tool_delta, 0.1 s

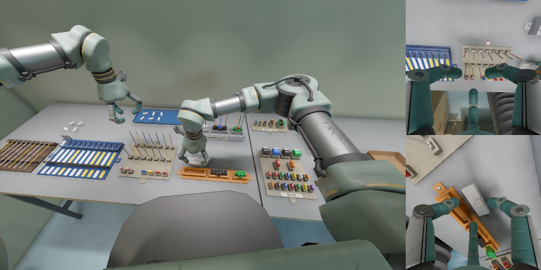R -30 509 326, 0 100 0, 92 0 39, 59, tips 0 -38 147, 32 19 147, -33 19 147. L -297 358 419, 1 100 0, 88 -1 47, 45, tips 0 31 133, 26 -15 133, -26 -15 133. Base. Camera 562, 0 74 67, 100 0 0

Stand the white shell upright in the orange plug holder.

R501502522500500500501t500500501i500500500m500500500 L500500500t500500500i500500500m500500500 B500500500
